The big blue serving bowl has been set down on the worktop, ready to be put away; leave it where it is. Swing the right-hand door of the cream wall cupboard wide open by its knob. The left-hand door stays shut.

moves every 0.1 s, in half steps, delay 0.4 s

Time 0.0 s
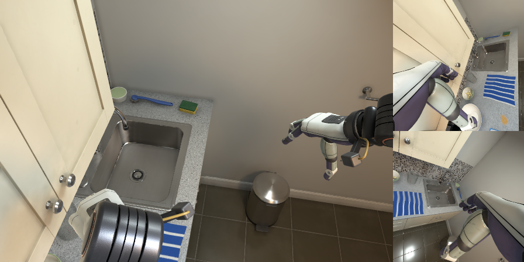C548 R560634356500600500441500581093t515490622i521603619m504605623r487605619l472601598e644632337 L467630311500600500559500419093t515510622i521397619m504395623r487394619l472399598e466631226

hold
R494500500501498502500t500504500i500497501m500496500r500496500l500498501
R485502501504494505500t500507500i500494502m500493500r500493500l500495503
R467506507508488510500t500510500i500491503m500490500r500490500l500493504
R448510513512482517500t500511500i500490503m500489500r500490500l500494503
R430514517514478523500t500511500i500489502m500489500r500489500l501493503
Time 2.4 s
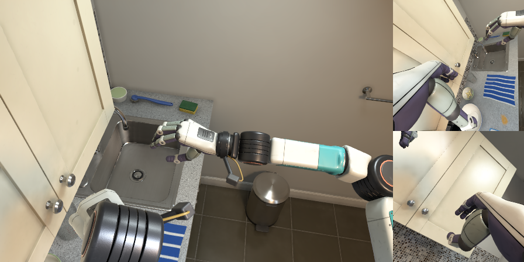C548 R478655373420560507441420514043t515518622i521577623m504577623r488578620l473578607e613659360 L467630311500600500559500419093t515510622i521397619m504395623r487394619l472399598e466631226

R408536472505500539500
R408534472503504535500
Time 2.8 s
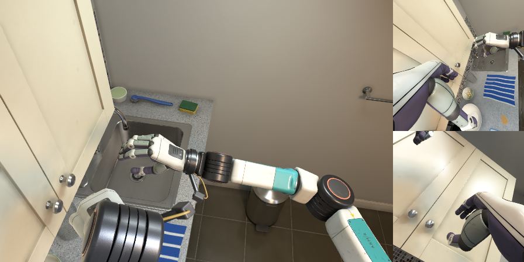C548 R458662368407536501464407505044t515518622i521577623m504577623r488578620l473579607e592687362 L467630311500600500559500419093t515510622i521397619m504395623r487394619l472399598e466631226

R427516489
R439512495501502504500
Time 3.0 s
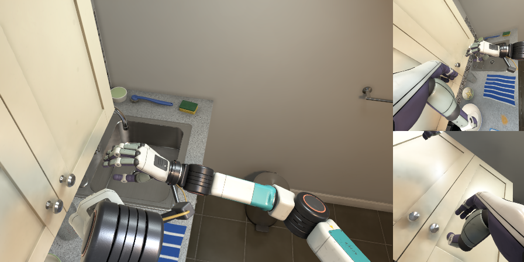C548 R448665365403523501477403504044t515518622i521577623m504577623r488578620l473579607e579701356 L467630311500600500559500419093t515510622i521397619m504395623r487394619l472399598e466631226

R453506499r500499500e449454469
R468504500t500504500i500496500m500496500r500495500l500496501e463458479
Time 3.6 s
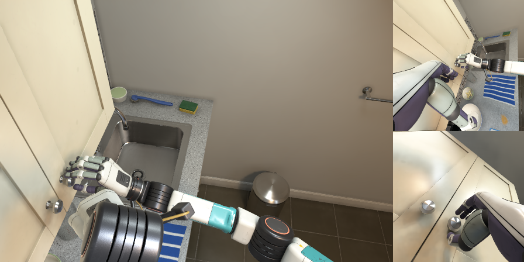C548 R425671362401510504490401502044t515518622i521577623m504577623r488578620l473579607e552702338 L467631311500600500559500419093t515510622i521397619m504395623r487394619l472399598e466631226

Rt501509497i500496499m500498499r500495500l500497500
Rt503527490i499487497m500494498
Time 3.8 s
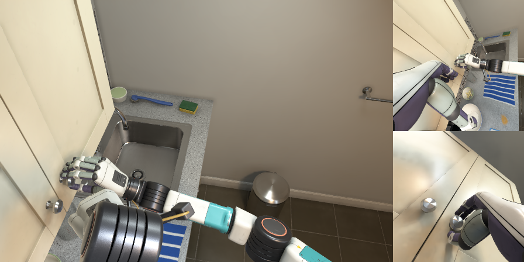C548 R423671362401510505490401502035t515522622i521572623m504572623r488572620l473574608e549698337 L467630311500600500559500419093t515510622i521397619m504395623r487394619l472399598e466631226

R506498498t505539481i499477494m500490496
R514496497500498500500t505538481i499477493
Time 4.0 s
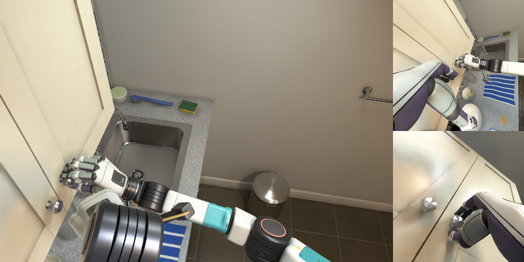C548 R423671362401510505490401502029t515525622i521570623m504568623r488569620l473570608e548698336 L467630311500600500559500419093t515510622i521397619m504395623r487394619l472399598e466631226

R529496499498496501500i499475493m501489496r500498500l500498500
R546496497498496501500t505534483i499476493l500497500
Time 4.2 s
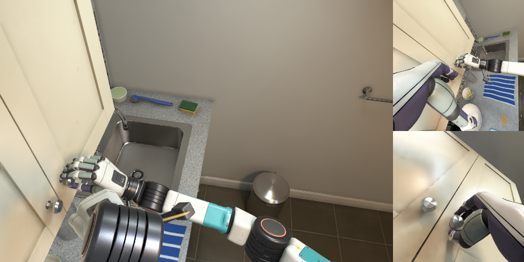C548 R423671362401511505489401502027t516526622i521570623m504566623r488566620l473569608e548698336 L467630311500600500559500419093t515510622i521397619m504395623r487394619l472399598e466631226

R565494499498494501500t504530486i499479495m501490497
R583494502498490501500t503526489i499482496m500492497
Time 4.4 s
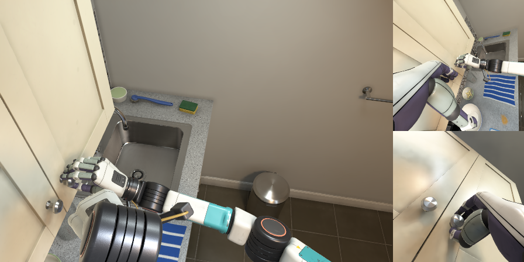C548 R424672362401511505489401502024t515529621i521570623m504566622r488565620l473567608e549698336 L467631311500600500559500419093t515510622i521397619m504395623r487394619l472399598e466631226

R596496508498490501500t503522491i499485496m500493497
R604496514498490501500t502518494i499487498m500494498
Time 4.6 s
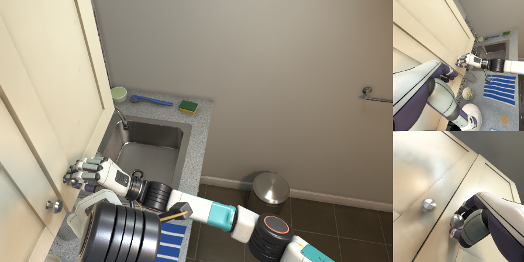C548 R426672362401511503489401503023t515529621i521570623m504566622r488564620l473566608e552700339 L467631311500600500559500419093t515510622i521397619m504395623r487394619l472399598e466631226

R606496519496490499500t502515495i499489498m500495498
R604496526496490499500t502513496i499490499m500496499e603490543
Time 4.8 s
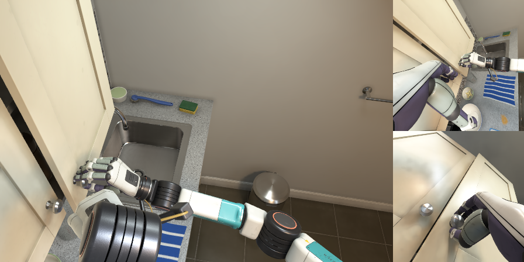C548 R434671362401512500488401503024t515529621i522570623m504566623r488563620l473565608e559704344 L467631311500600500559500419093t515510622i521397619m504395623r487394619l472399598e466631226

R599496532497492499500t501507498i500496499m500498499e601476538
R599496536497494497500t500501500i500500499m501500500
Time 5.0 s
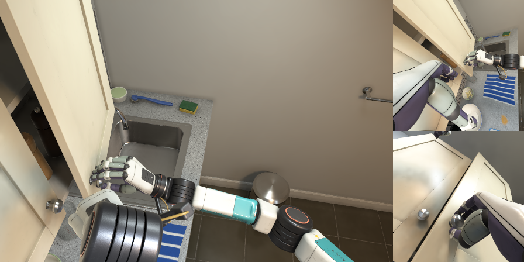C548 R444671363401512497488401504024t515528621i522569623m504566623r488563620l473564608e569707349 L467630311500600500559500419093t515510622i521397619m504395623r487394619l472399598e466631226

R597496543497496497500t500501500i500501500m500501500r500501500l500501500
R594496548497496497500
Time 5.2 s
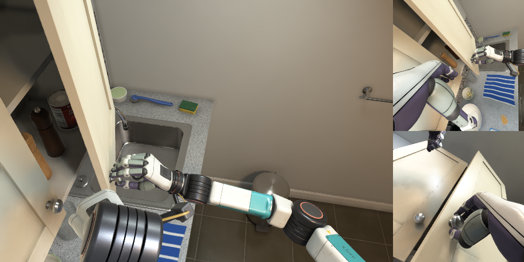C548 R456671365401512493487401505025t515528621i521569623m504566623r488563620l473564608e580709355 L467630311500600500559500419093t515510622i521397619m504395623r487394619l472399598e466631226

R589498552497498497500t500503500i499502501m500499500r500503500l500504500
R585498558496500495500t501508498i499499499m500497499r500500499l500501500
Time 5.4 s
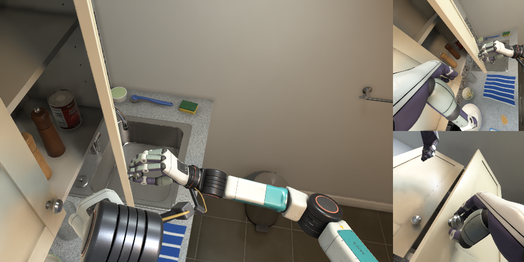C548 R466671369401513490486401505026t515527622i522569623m504566623r488563620l473564608e591706359 L467630311500600500559500419093t515510622i521397619m504395623r487394619l472399598e466631226

R581498564496502495500t501511497i499497499
R576496569498504494500t501506498i500499499r500499500
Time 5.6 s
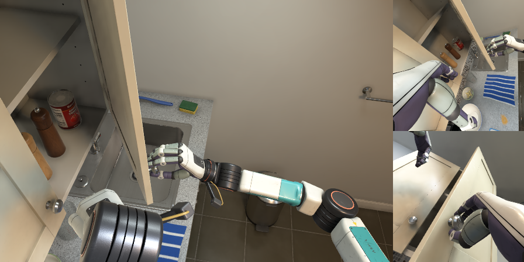C548 R477671374402514489485401507028t515526622i522570623m504567623r488564620l473565608e601704361 L467630311500600500559500419093t515510622i521397619m504395623r487394619l472399598e466631225

R573496572498506494500t500502500m500499500
R568496576498508494500t500499500i500501501m500501500r500501501l500501500
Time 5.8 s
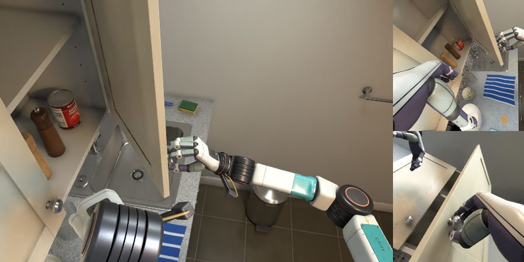C548 R486671380402515488484402508028t514526622i521571623m504568623r488565620l473566608e611700363 L467630311500600500559500419093t515510622i521397619m504395623r487394619l472399598e466631225

R562496578498510494500t500499500i500502501r500502500
R555496583496512493500t500499500i500502501m500501500r500502500l500502500
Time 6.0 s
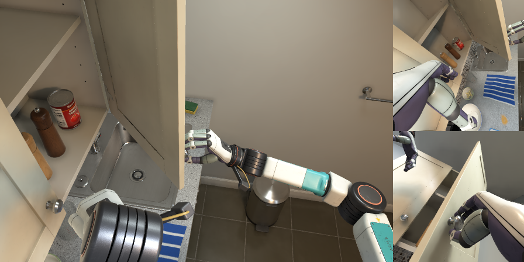C548 R495671387402517489482402510026t514527622i521569623m504567623r488564619l472566608e618696363 L467630311500600500559500419093t515510622i521397619m504395623r487394619l472399598e466631225

R551498588496514493500i500502500m500502500r500502500l500502500
R545498590497516492500m500501500
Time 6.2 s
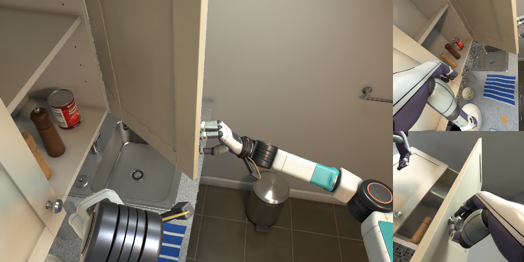C548 R503671396402519492480403511028t514526622i521570622m503567623r488564620l472566608e623693362 L467630311500600500559500419093t515510622i521397619m504395623r487394619l472399598e466631225

R538498593497518491500r500501500
R531498593495518491500t501500500e474470505 Le500502500
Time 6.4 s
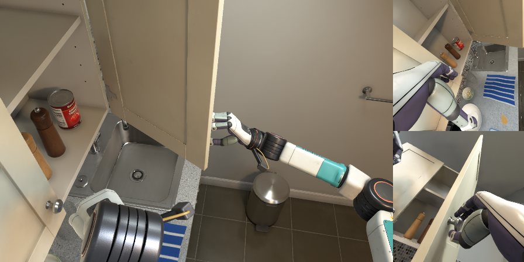C548 R509671405402521495478403512030t514524622i521571623m503568623r488565620l472567608e627690362 L467630311500600500559500419093t515510622i521397619m504395623r487394619l472399598e466631225

R525498593496518493500e460468505
R519496593497520492500l500501500e447476505
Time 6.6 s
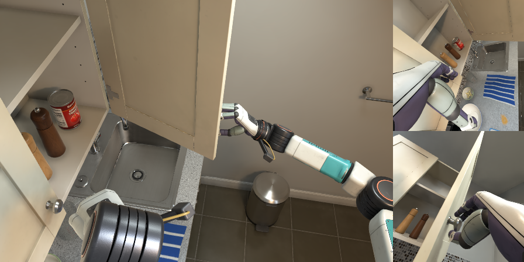C548 R515671415403524500476404515032t514524622i521572623m503569623r488566620l472568608e628688362 L467630311500600500559500419093t515510622i521397619m504395623r487394619l472399598e466631225

R511498583497518492500t500501500e436480505
R507498570496516493500e434486503
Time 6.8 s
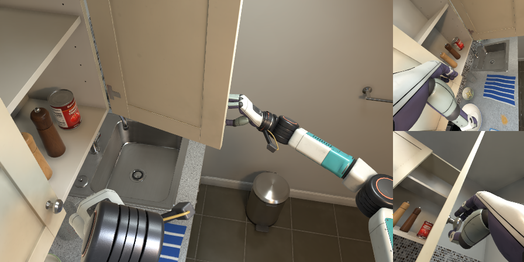C548 R518671425404527506474405518032t514524622i521572623m503570623r488567620l472568608e626686362 L467630311500600500559500419093t515510622i521397619m504395623r487394619l472399598e466631225

R502498550496512495500e439496502
R499498530499508498500m500501500r500501500e455500498
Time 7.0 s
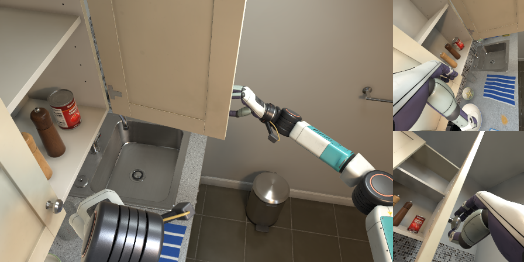C548 R521671436405530512473406521033t515523622i521572623m503570623r488567620l472569608e622682363 L467630311500600500559500419093t515510622i521397619m504395623r487394619l472399598e466631226

R499498517500506500500t500497500i500503500m500504500r500504500l500504500
R501498510t500495499i500504500m500506500r500509500l501508499
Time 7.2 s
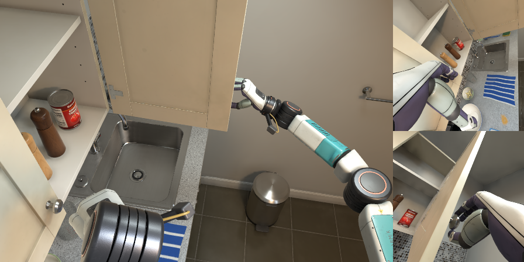C548 R522671445407533517472407524033t515524622i521572623m503570623r488567620l472569608e615680363 L467630311500600500559500419093t515510622i521397619m504395623r487394619l472399598e466631226

Rt501495499i500503500r500507500l500508499
Rt501498500
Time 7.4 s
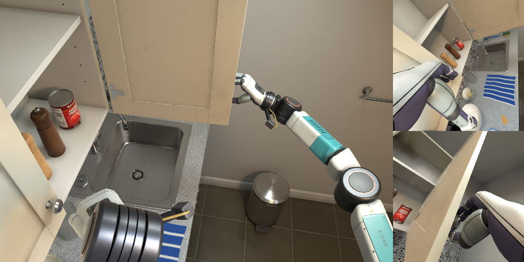C548 R522671450408535520471408527033t514523623i521572623m503570623r488567620l472569608e608679363 L467630311500600500559500419093t515510622i521397619m504395623r487394619l472399598e466631226

Ri500499500l500502500
Rt500501500
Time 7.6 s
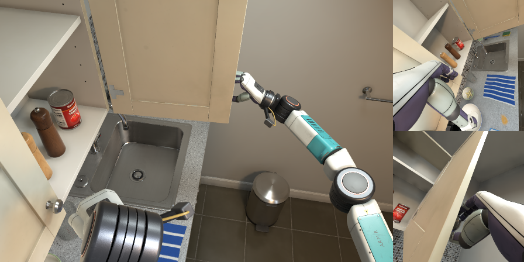C548 R522671451409534521472408527036t514522623i521574623m503572623r488569620l472571608e604679363 L467630311500600500559500419093t515510622i521397619m504395623r487394619l472399598e466631226

Rt500502500m501499500l500499500
R506498500t500498500i500503500m501502500r500503500l500502500
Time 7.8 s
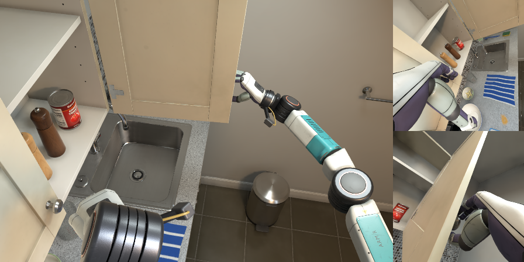C548 R523671452409534522472408527042t515519622i521576623m503575623r488575620l473577607e603680363 L467630311500600500559500419093t515510622i521397619m504395623r487394619l472399598e466631226

R515498499t500494500i500506500m500506500r500507500l500506499
R532498500t500491500i500509500m500509500r500510500l500509498
R552498499t500490500i500509500m500510500r500510500l500509498
R571498491499500498500
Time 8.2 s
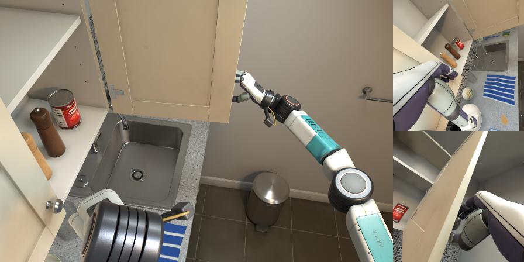C548 R522671452409534522472408527041t515520622i521575623m504576623r488575620l473578607e603680363 L467630311500600500559500419093t515510622i521397619m504395623r487394619l472399598e466631226

R585500482
R588498466i500501500
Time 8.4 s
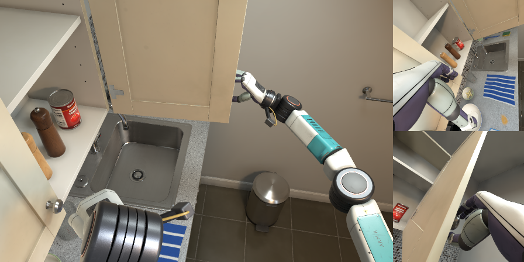C548 R524671452409534522472408527045t515518622i521578623m504577623r488578620l472579607e605679363 L467630311500600500559500419093t515510622i521397619m504395623r487394619l472399598e466631226

R581498454
R569496447
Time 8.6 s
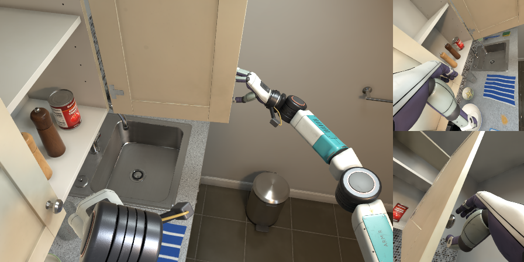C548 R529671452409534522472408527057t515512622i521584623m504584623r488585620l472585605e610679363 L467631311500600500559500419093t515510622i521397619m504395623r487394619l472399598e466631226

R555498445
R540498455
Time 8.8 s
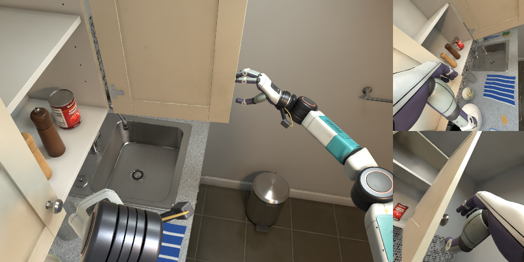C548 R538671450409535522471408527063t515508622i521586623m504587623r487588620l472588605e622678363 L467630311500600500559500419093t515510622i521397619m504395623r487394619l472399598e466631226

R523500469
R509500484
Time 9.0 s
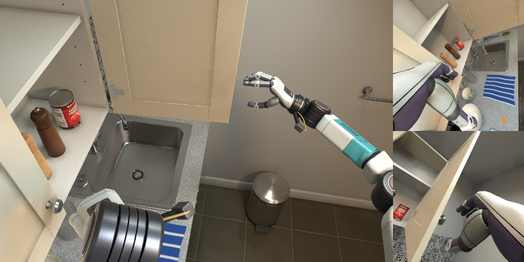C548 R547671446409535522471408528064t515508622i521587623m504587623r487588620l472588605e635677360 L467630311500600500559500419093t515510622i521397619m504395623r487394619l472399598e466631226

R503500495
R499498498
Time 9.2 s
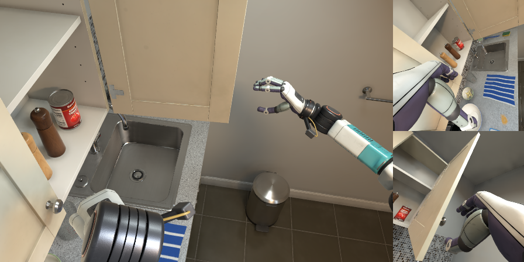C548 R553670440409535522471408528064t515508622i521587623m504587623r487588620l472588605e645678356 L467630311500600500559500419093t515510622i521397619m504395623r487394619l472399598e466631226

hold
hold
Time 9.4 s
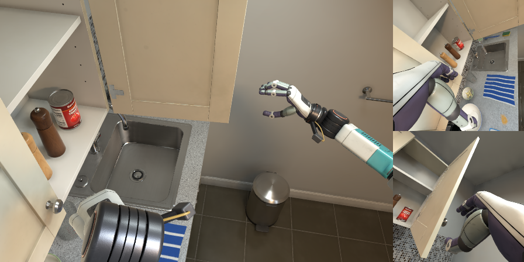C548 R556670436409535522471408527064t515508622i521587623m504587623r487588620l472588605e650678354 L467630311500600500559500419093t515510622i521397619m504395623r487394619l472399598e466631226

hold
hold
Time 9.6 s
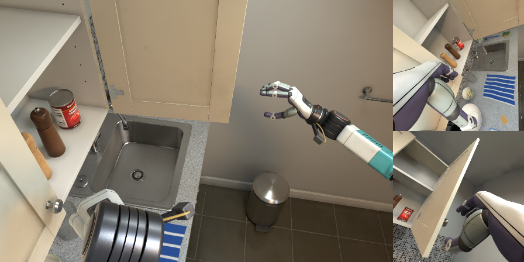C548 R557671435409535522471408527064t515508622i521587623m504587623r487588620l472588605e651679353 L467630311500600500559500419093t515510622i521397619m504395623r487394619l472399598e466631226

hold
hold
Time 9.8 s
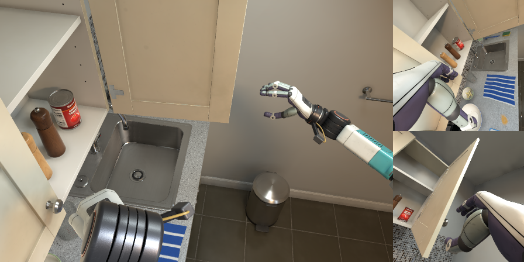C548 R557670435409535522471408527064t515508622i521587623m504587623r487588620l472588605e651678353 L467630311500600500559500419093t515510622i521397619m504395623r487394619l472399598e466631226

hold
hold
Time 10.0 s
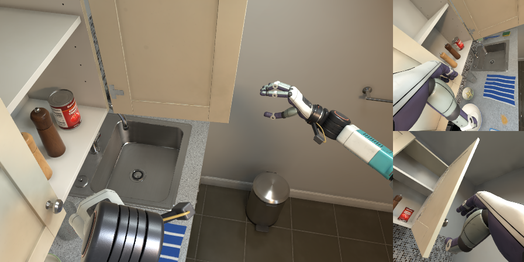C548 R557670435409535522471408527064t515508622i521587623m504587623r487588620l472588605e651678353 L467630311500600500559500419093t515510622i521397619m504395623r487394619l472399598e466631226

hold
hold
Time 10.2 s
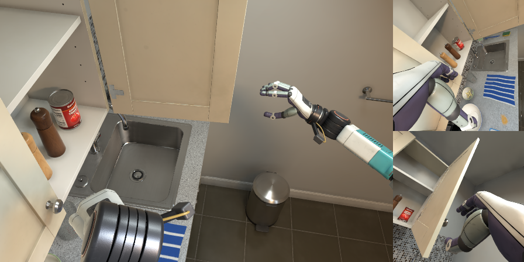C548 R557670435409535522471408527064t515508622i521587623m504587623r487588620l472588605e651678353 L467630311500600500559500419093t515510622i521397619m504395623r487394619l472399598e466631226

hold
hold
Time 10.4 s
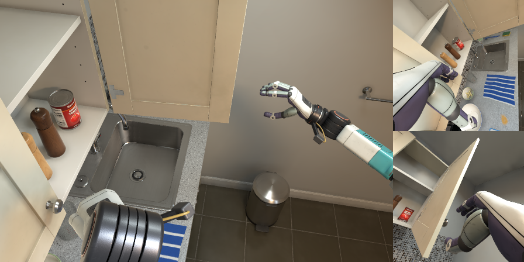C548 R557670435409535522471408527064t515508622i521587623m504587623r487588620l472588605e651678353 L467630311500600500559500419093t515510622i521397619m504395623r487394619l472399598e466631226

done
